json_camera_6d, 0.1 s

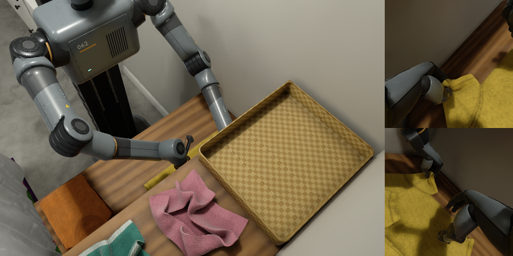R 26 221 1193, 2 52 85, 76 54 -35, 61, tips 17 9 123, 27 86 125, 6 87 124, -16 85 121. L 228 233 1238, 1 61 79, -34 -74 58, 0, tips 16 -47 120, 24 -57 124, 6 -57 124, -13 -52 121. Base. Camera 2010, 2 -49 -87
{"right": {"position": [0.026, 0.221, 1.193], "rotation": [0.646, -0.658, 0.387, 0.763, 0.543, -0.350], "gripper": 0.061, "thumb": [0.017, 0.009, 0.123], "index": [0.027, 0.086, 0.125], "middle": [0.006, 0.087, 0.124], "ring": [-0.016, 0.085, 0.121]}, "left": {"position": [0.228, 0.233, 1.238], "rotation": [-0.939, 0.279, -0.201, -0.344, -0.742, 0.575], "gripper": 0.000, "thumb": [0.016, -0.047, 0.120], "index": [0.024, -0.057, 0.124], "middle": [0.006, -0.057, 0.124], "ring": [-0.013, -0.052, 0.121]}, "base": [0.000, 0.000, 0.000]}

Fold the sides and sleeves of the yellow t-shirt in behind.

{"right": {"position": [0.003, 0.256, 1.175], "rotation": [0.685, -0.627, 0.371, 0.729, 0.577, -0.369], "gripper": 0.054, "thumb": [0.016, 0.013, 0.123], "index": [0.027, 0.081, 0.125], "middle": [0.006, 0.082, 0.124], "ring": [-0.016, 0.081, 0.121]}, "left": {"position": [0.228, 0.233, 1.238], "rotation": [-0.939, 0.279, -0.201, -0.344, -0.742, 0.575], "gripper": 0.000, "thumb": [0.022, -0.074, 0.104], "index": [0.022, -0.036, 0.114], "middle": [0.006, -0.046, 0.119], "ring": [-0.013, -0.053, 0.121]}, "base": [0.000, 0.000, 0.000]}
